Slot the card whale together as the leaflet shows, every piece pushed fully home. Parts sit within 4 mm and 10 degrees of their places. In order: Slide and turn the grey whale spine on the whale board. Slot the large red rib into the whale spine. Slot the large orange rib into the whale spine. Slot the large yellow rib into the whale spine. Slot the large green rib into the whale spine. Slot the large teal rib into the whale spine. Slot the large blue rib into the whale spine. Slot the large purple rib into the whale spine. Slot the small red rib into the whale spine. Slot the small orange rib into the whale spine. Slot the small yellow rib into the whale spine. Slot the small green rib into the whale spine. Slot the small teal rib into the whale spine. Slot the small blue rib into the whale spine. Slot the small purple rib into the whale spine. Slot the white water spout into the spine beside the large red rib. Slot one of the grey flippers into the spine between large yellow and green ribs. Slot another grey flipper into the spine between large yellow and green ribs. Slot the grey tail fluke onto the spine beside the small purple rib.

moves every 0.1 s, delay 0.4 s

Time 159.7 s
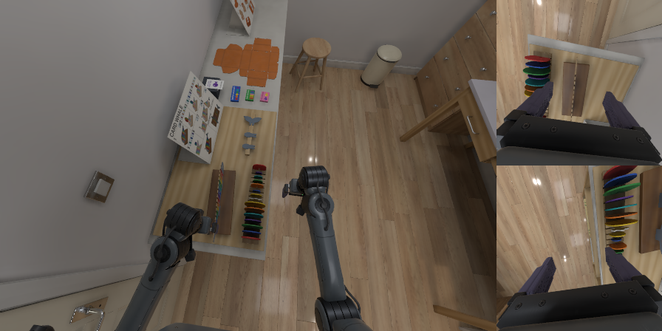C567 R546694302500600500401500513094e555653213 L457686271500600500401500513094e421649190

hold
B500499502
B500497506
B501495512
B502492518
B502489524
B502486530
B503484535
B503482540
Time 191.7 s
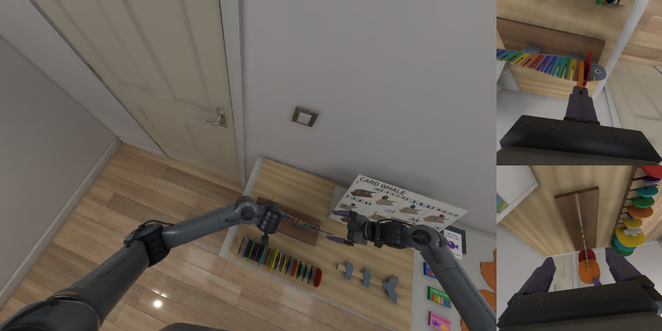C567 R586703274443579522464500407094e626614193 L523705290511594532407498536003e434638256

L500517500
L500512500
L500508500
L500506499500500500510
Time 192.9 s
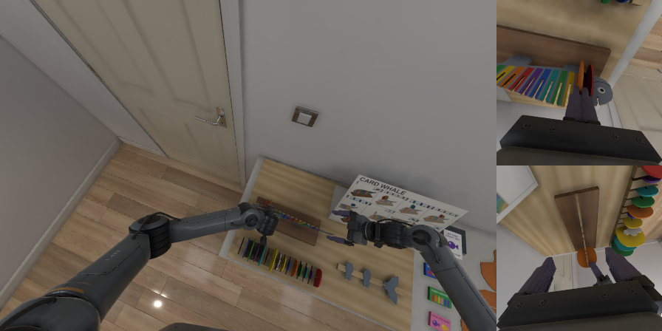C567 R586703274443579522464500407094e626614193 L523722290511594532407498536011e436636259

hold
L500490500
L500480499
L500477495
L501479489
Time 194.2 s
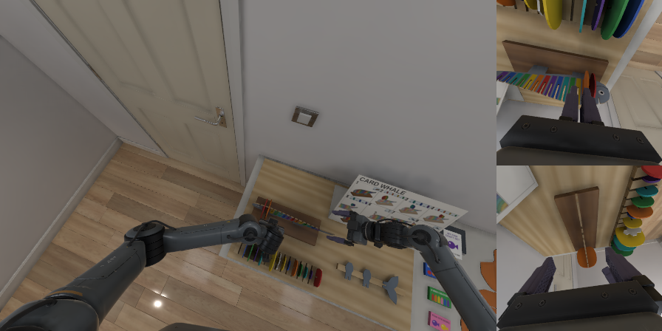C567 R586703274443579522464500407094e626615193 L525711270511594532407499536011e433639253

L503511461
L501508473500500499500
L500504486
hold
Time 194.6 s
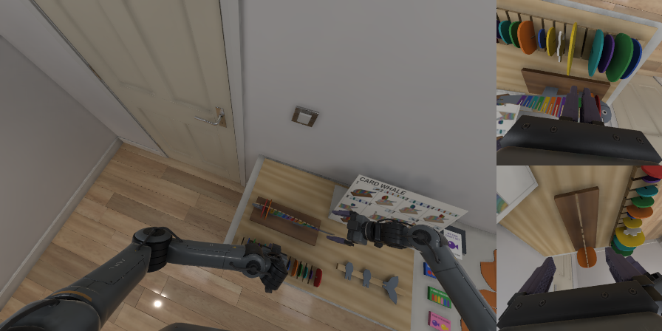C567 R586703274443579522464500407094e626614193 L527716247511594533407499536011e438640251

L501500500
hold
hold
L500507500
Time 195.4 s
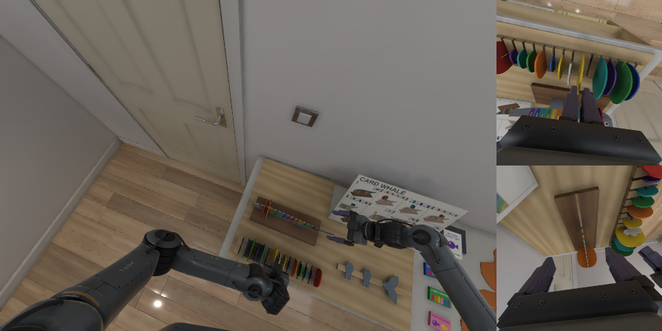C567 R586703274443579522464500407094e626614193 L528720237512594532407499536011e441641250

L500507500
L500503500
hold
hold
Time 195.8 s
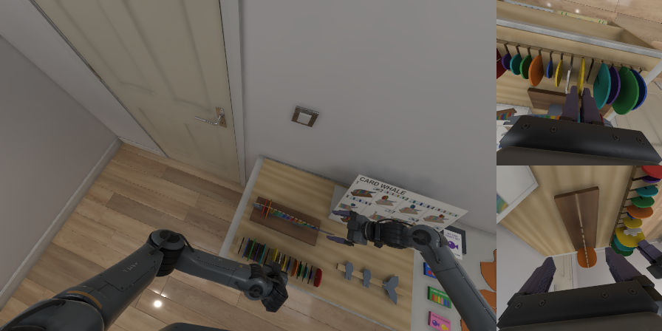C567 R586703274443579522464500407094e626614193 L528727237512594533407499536011e444640250

L500500500500500500489
hold
hold
hold
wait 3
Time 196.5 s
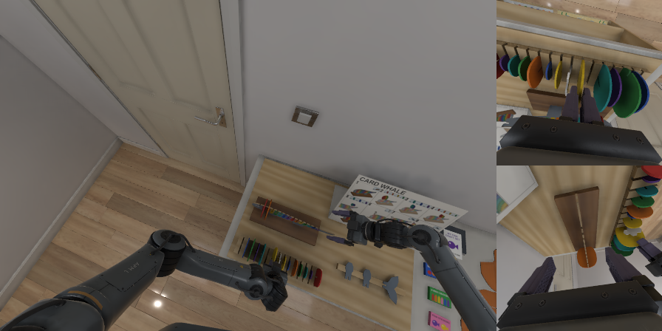C567 R586703274443579522464500407094e626614193 L528728237512594533407499536011e444640250

hold
L500491500e498499503
L500483501e495499503
L502480505e493500501
L503479510e492500500
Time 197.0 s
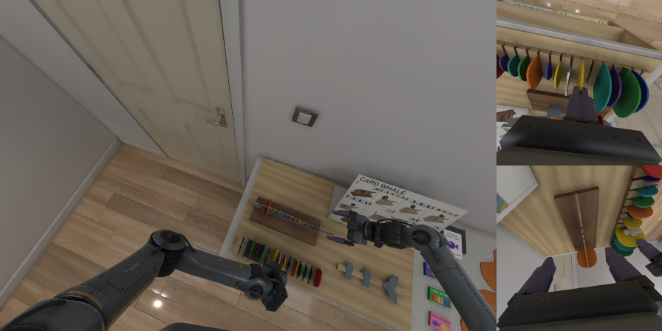C567 R586703274443579522464500407094e626614193 L528728237512594533407499536003e444640250

L504472520e489501499
L504466529e487502496
L503463534e487504492
L502464537e490504490
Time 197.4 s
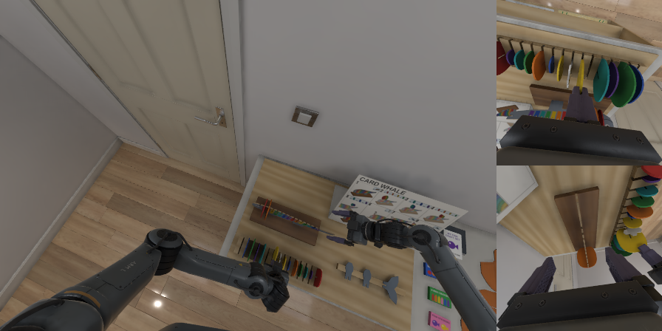C567 R586703274443579522464500407094e626614193 L529719239512594532407499536003e441640250

L501466540500500500500e494505487
L499468542e499505486
L498471544e503505486
L498474546e507503489
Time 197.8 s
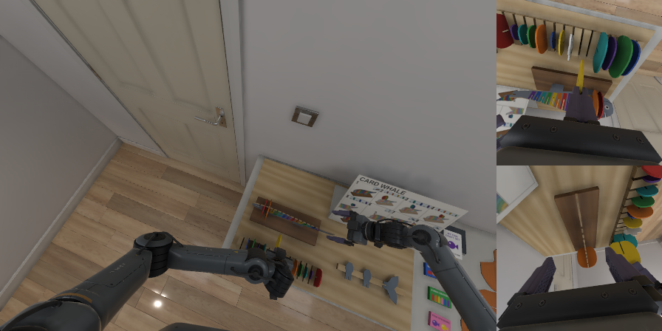C567 R586703274443579522464500407094e626614193 L530703254512594532407500536003e435642247

L497480547
L497487545
L497497533
L499503519
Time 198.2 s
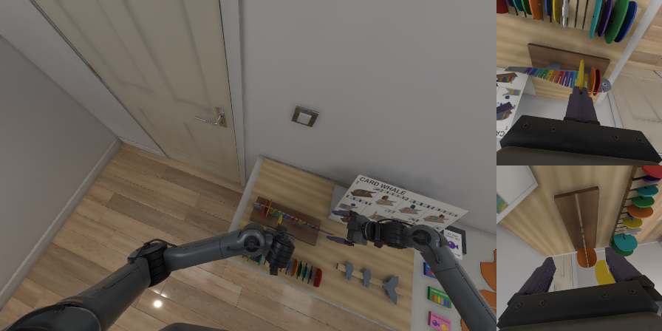C567 R586703274443579522464500407094e626614193 L529690273512594532407500537003e436644241

L500504508
hold
hold
hold
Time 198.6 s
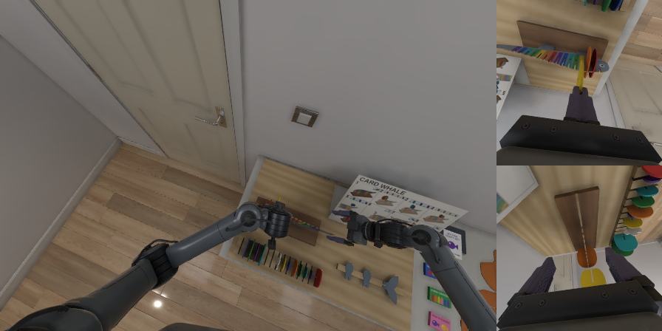C567 R586703274443579523464500407094e626614193 L528688288512594532407500536003e439644242

L500500500
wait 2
L500504501500500501500
L500509501
L500513501501500501500
L499516500
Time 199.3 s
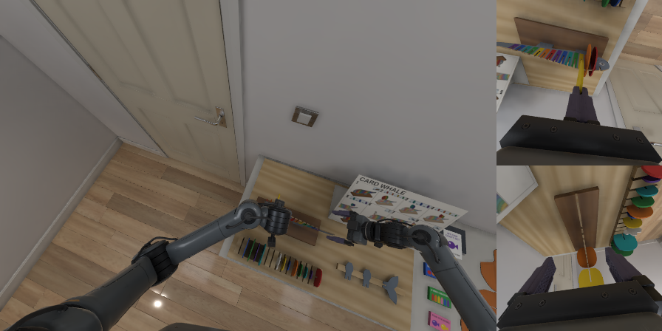C567 R586703274443579522464500407094e626614193 L528689288512594532407500536003e439643243

L500520500
L500525500
L500526500
L500526500
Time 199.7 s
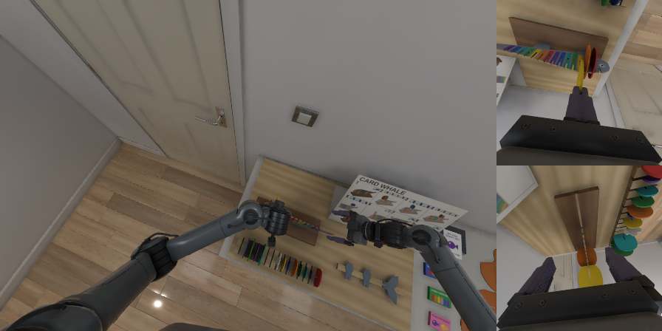C567 R586703274443579522464500407094e626614193 L528694289510594533407498536003e438642247

L500526499
L500525500
L500524500
L500522500
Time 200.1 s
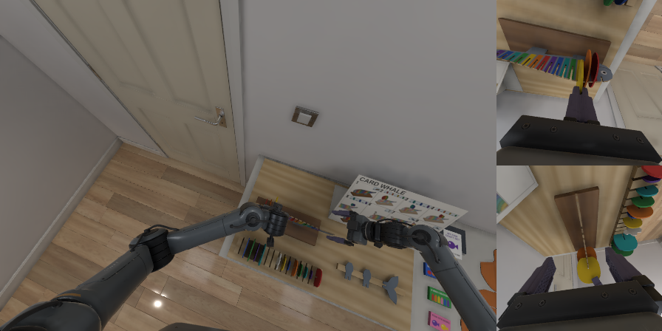C567 R586703274443579522464500407094e626614193 L528706289510594533407498536003e437640252

L500518500
L500514500
L500509500
L500506500500500500510
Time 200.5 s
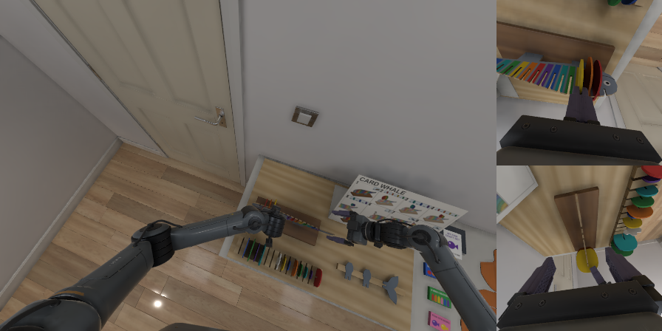C567 R586703274443579522464500407094e626614193 L528716289511594533407498536003e438638254

L500503500500500500508
hold
hold
hold
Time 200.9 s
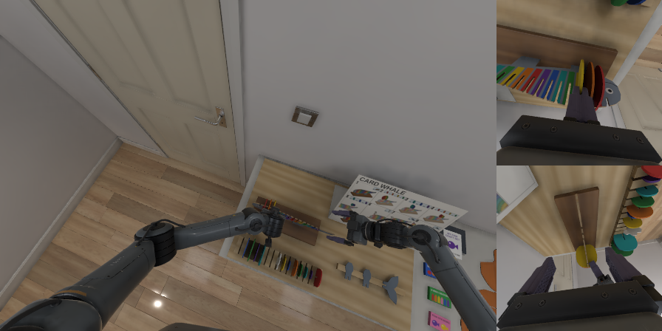C567 R586703274443579522464500407094e626614193 L528720289511594533407498536003e440638255

L500501500
hold
hold
hold
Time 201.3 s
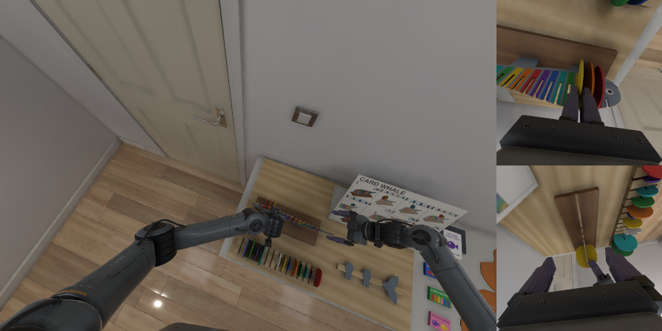C567 R586703274443579522464500407094e626614193 L528721289510594533407498536011e440638255

L500490500
L500481499
L499478497e493501499
L496479492
L489485482
L481493469499500500500
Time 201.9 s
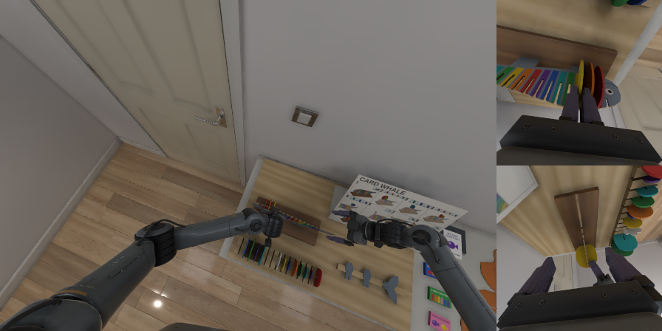C567 R586703274443579522464500407094e626614193 L528718289511594533407498536011e438639254

L477501461
L476506458
L475510457
L475513457
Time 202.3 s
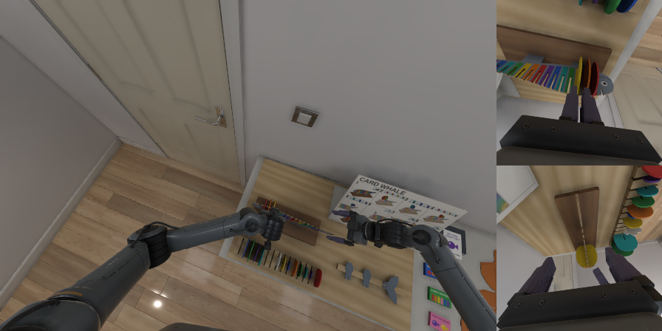C567 R586703274443579522464500407094e626614193 L525710283511594533407498536011e431640251

L475514458
L477514461e492490515
L482512469e497492514
L488509479e499496508
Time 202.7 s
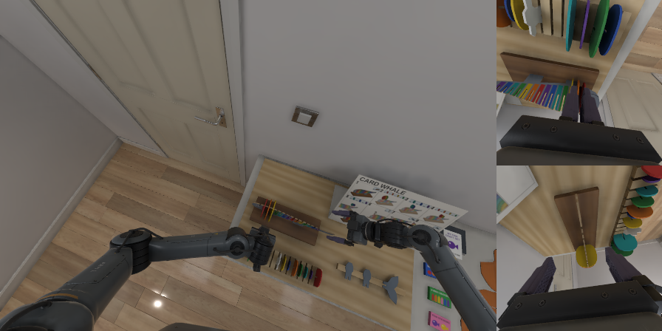C567 R586703274443579522464500407094e626614193 L514713264511594532407498536011e420638251

L493505488e499499502
Le499499500
hold
hold
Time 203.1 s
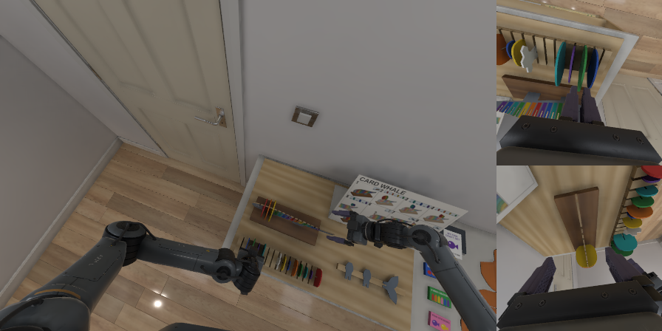C567 R586703274443579523464500407094e626615193 L505719249511594533407498536011e418635256

hold
L501507500
L501515500
L500517500500500499500
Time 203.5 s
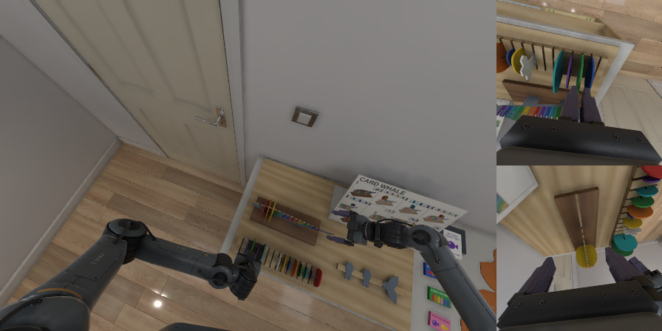C567 R586703274443579522464500407094e626614193 L503720247511594532407498536011e418635256

L500516500
L500512501
L500507500
L500503500
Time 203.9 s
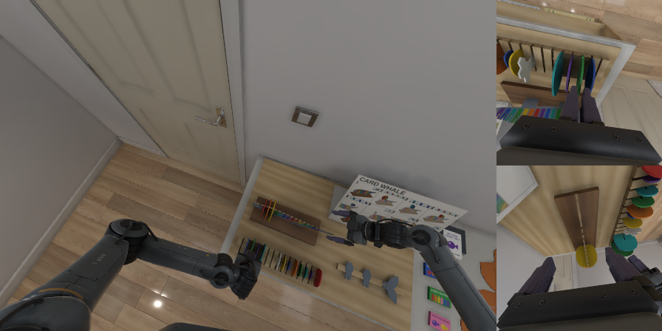C567 R586703274443579522464500407094e626614193 L504724246511594532407498536011e420635257

hold
hold
L500500500500500500489
hold
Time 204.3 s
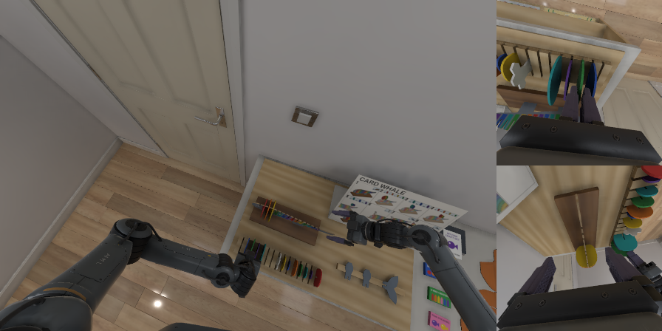C567 R586703274443579522464500407094e626614193 L504728247512594532407499536011e421636257

hold
hold
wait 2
L500500500
hold
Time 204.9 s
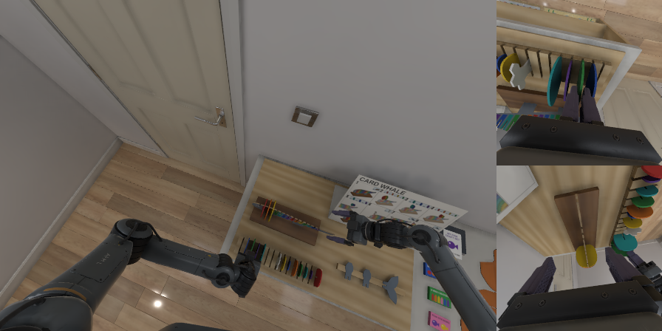C567 R586703274443579522464500407094e626614193 L504729247512594532407499536003e422636256

hold
L500491500
L500482501
L502479505
L505478509
L511470515
L516462520
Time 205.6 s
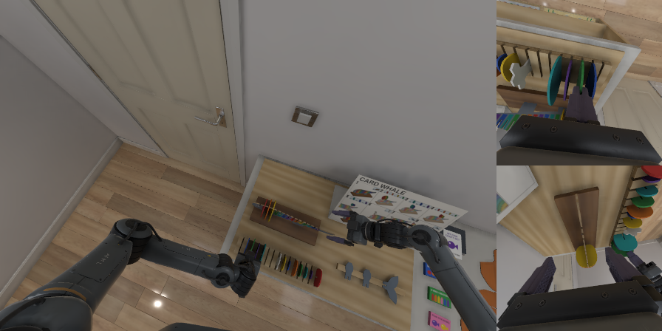C567 R586703274443579522464500407094e626614193 L504726247512594532407499536003e420635257

L521459524
L524460526
L527462529
L529467533
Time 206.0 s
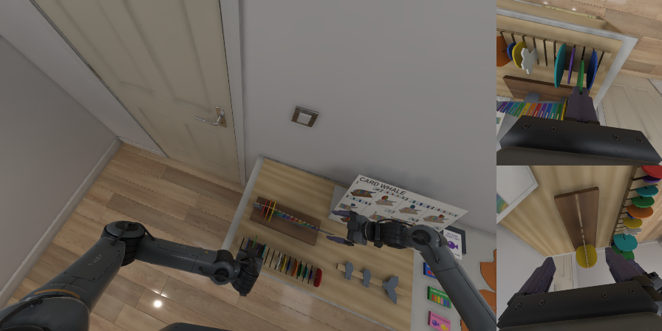C567 R586703274443579522464500407094e626614193 L507714252512594532407499536003e416637252

L530474537
L530480540
L526488540
L521495537
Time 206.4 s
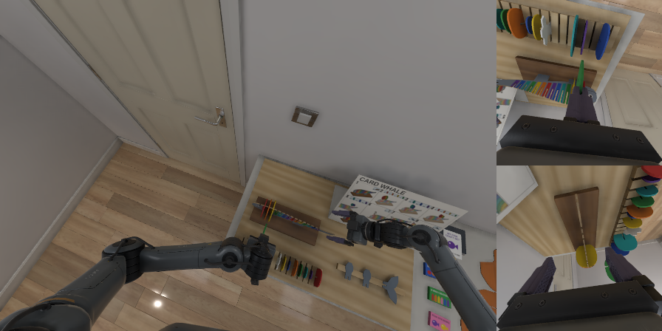C567 R586703274443579522464500407094e626614193 L518696264512594532407499537003e424643241

L513499526
L506501514
L502501505
L501500502
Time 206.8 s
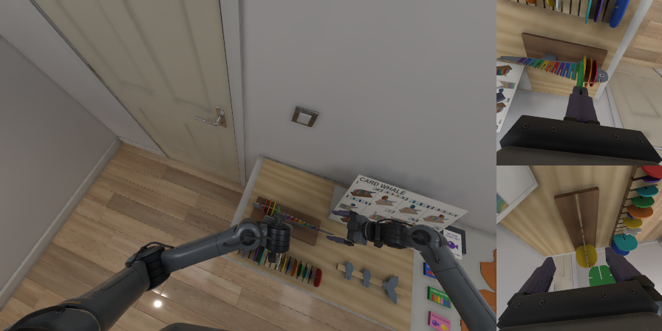C567 R586703274443579523464500407094e626614193 L530689281511594532407499536003e439644242

hold
hold
hold
L500504500500501501500
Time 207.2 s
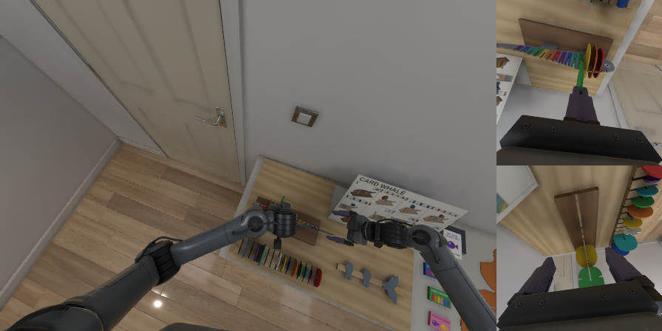C567 R586703274443579522464500407094e626614193 L533689287512594532407499536003e441643243

L500508501
L500512501
L500516501
L500521500
L500524500
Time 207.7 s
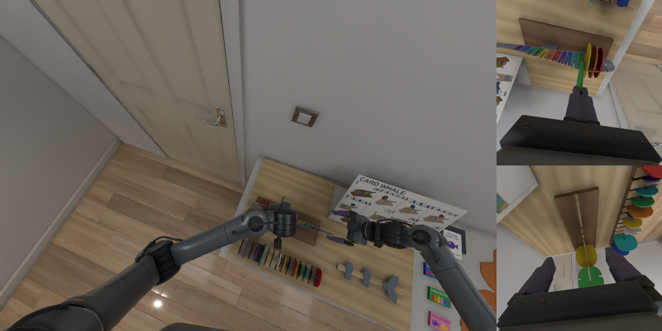C567 R586703274443579522464500407094e626614193 L533691287511594532407498537003e441643244

L500526500e499496512
L500526500
L500525500
L500525499500500500500
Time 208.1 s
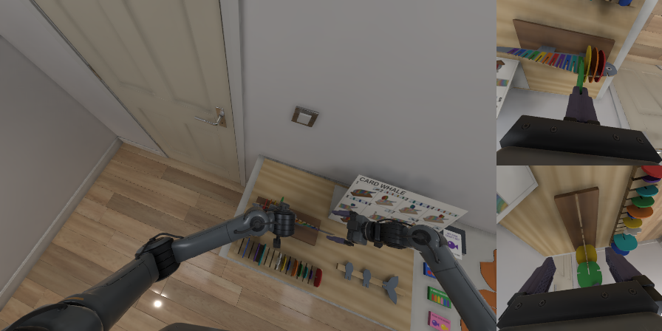C567 R586703274443579522464500407094e626614193 L533699287511594532407498537003e441642247

L500524500
L500522500
L500518500
L500514500
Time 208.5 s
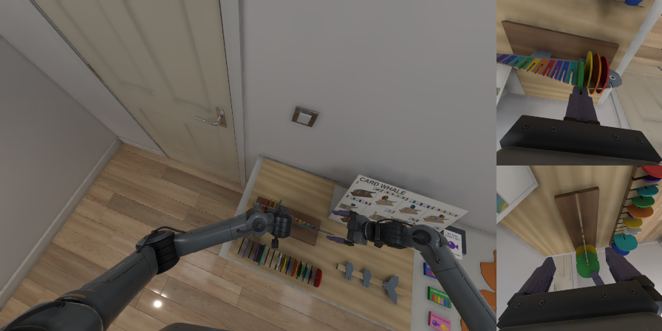C567 R586703274443579522464500407094e626614193 L533710287511594533407498537003e441640251

L500510500
L500506500500500500510
L500503500500500500508
hold
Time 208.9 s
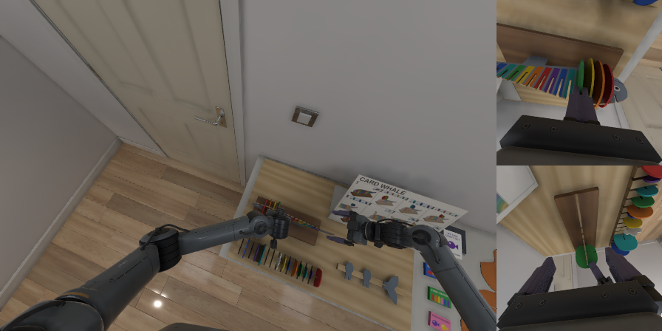C567 R586703274443579522464500407094e626614193 L533719287511594533407498537003e443640252

hold
hold
hold
hold
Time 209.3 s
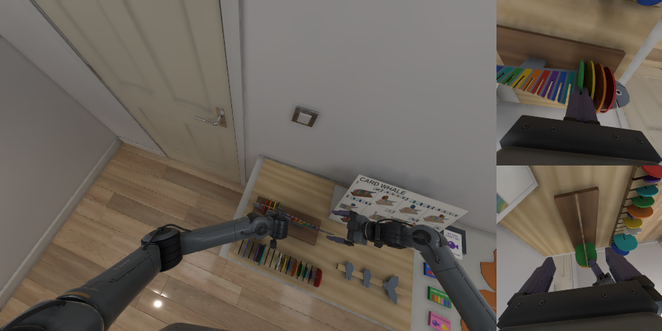C567 R586703274443579522464500407094e626614193 L533721287511594533407498537003e444640252

hold
L500491500
L500482499
L499478497
L497479492
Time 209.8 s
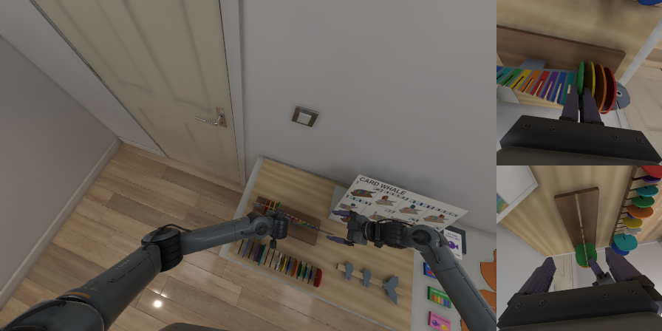C567 R586703274443579522464500407094e626614193 L533721287511594533407498537011e444640252

L492486479
L487493467
L483502457
L482508454
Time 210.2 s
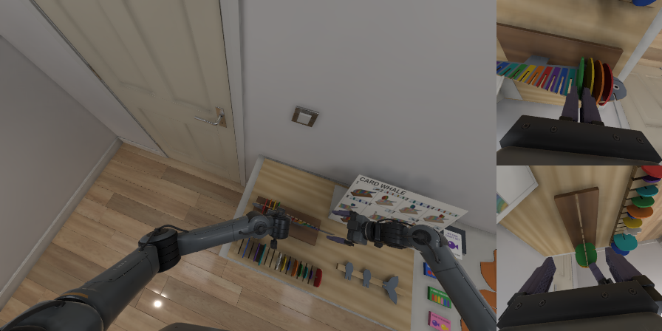C567 R586703274443579522464500407094e626614193 L533713286511594533407498537011e440641250

L483512454e484497503
L483514454e488496506
L483515456e492497505
L483515457499499500500e496498504
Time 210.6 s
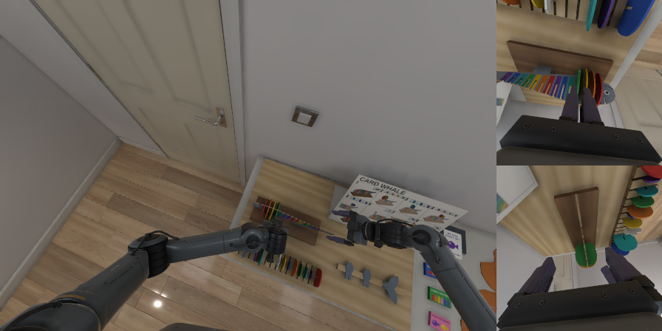C567 R586703274443579522464500407094e626614193 L527712271511594533407498537011e431642247

L487513466e499498503
L491509477e501499502
L496505488e500500501
Le499501499
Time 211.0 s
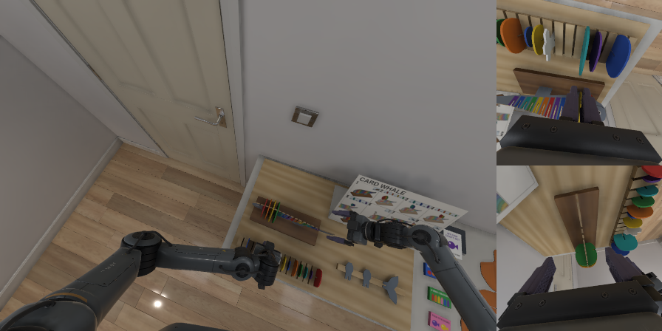C567 R586703274443579522464500407094e626614193 L519718250511594533407498537011e428640250

hold
hold
hold
L500507500
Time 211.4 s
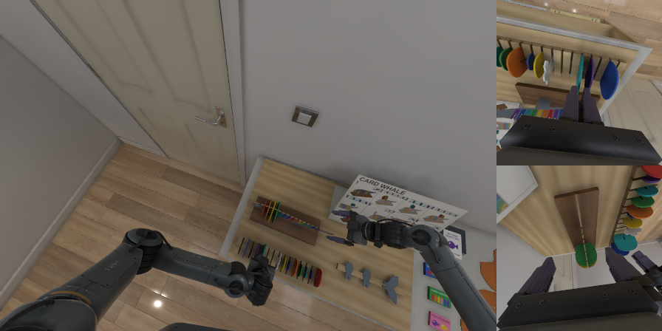C567 R586703274443579522464500407094e626615193 L516721242511594533407498536011e428640251

L501514499
L501516499
L501515500
L500512500
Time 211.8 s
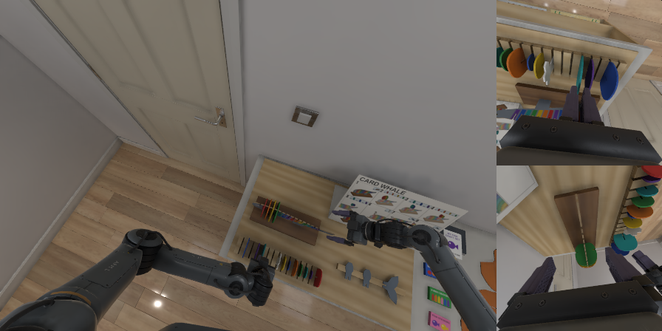C567 R586703274443579522464500407094e626614193 L516722242511594532407498536011e429640250

L500508500
hold
hold
L500500500500500500489
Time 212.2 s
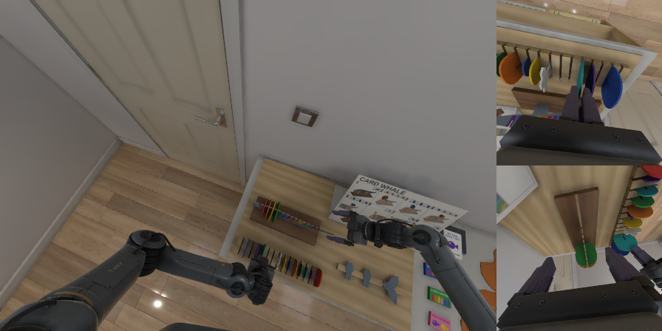C567 R586703274443579522464500407094e626614193 L516728242511594532407498536011e431641249

hold
hold
hold
hold
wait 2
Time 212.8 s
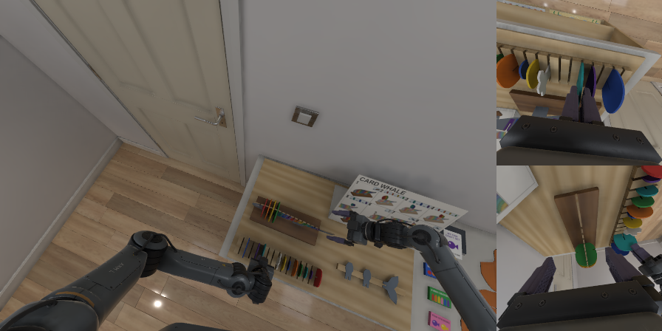C567 R586703274443579522464500407094e626614193 L516730242511594532407498536011e431641249

hold
L500491500
L500483501
L501481504
L504480509
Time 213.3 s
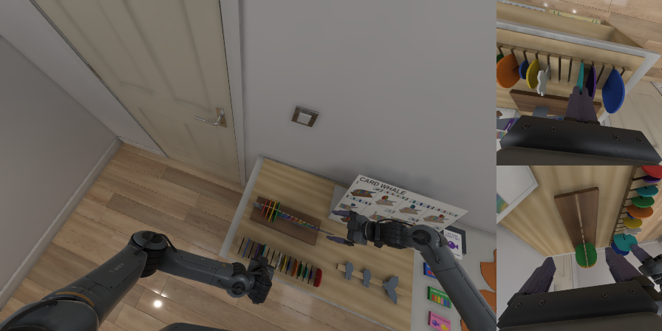C567 R586703274443579522464500407094e626614193 L516730242511594532407498536003e431641249

L508473517
L511467525
L514464530
L516464532
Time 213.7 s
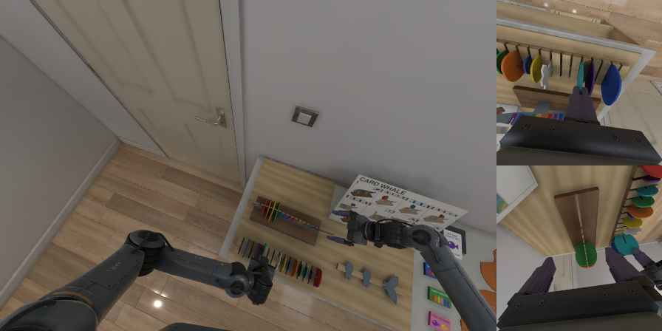C567 R586703274443579522464500407094e626614193 L516723243511594532407498536003e428640250

L518466534
L519468536
L519471537
L520474539
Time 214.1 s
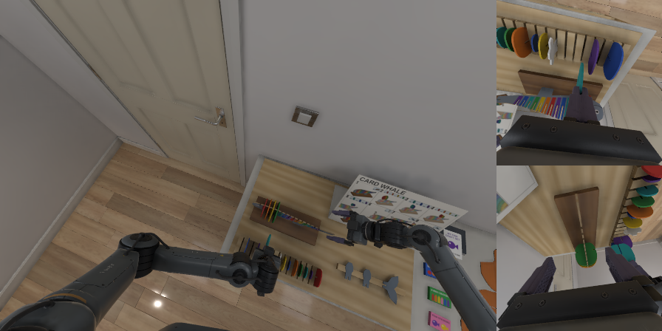C567 R586703274443579522464500407094e626614193 L521708254511594532407498536003e427642246

L521480539500501500500
L520488537
L514497527
L508504516501500499500
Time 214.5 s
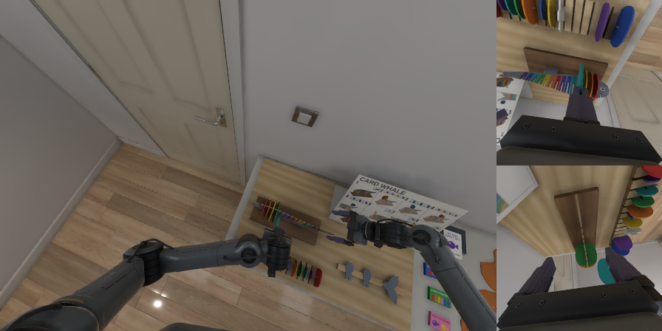C567 R586703274443579522464500407094e626614193 L530695270511594532407498536003e436644242

L503505506
hold
L500500500
hold
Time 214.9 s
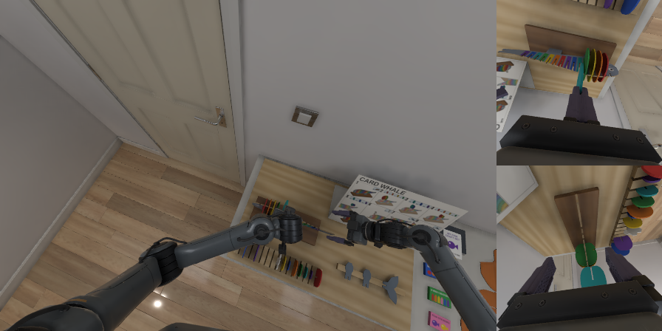C567 R586703274443579523464500407094e626614193 L537691284511594532407498537003e444643244

hold
L500504500
L500508500
L499512500
L499515500
